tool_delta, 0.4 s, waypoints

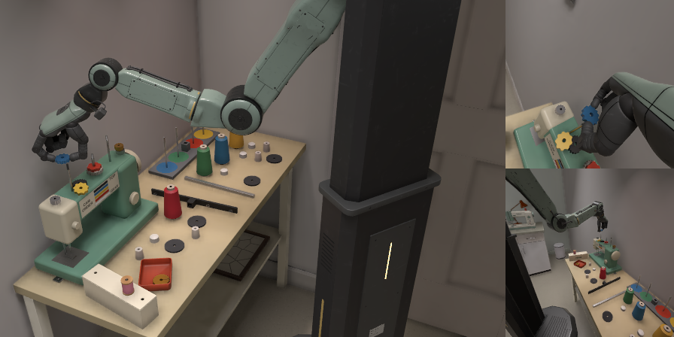R -483 786 1274, -5 100 -1, -99 -5 -15, 18, tips 22 31 128, 23 82 130, 8 54 76, -14 52 68. Base. Camera 1102, 0 54 84, 100 0 0

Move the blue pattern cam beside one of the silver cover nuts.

R544525512500499515485t500507498i501491497m500500500r500499500 B500500500
